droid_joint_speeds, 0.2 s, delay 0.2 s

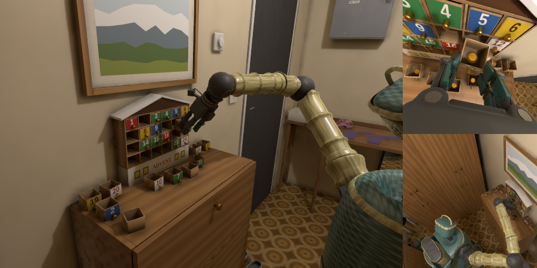R joints 146 44 64 112 -89 -87 85, 709 -227 191, 59 -26 -77, -42 -91 -1, 49. Torso joints 386. Camera 368 634 468, 30 -90 -32, -94 -33 3

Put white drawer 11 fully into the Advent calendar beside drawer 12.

[-0.01, 0.00, -0.01, -0.03, -0.01, 0.03, -0.04, 0.67, 0.000]
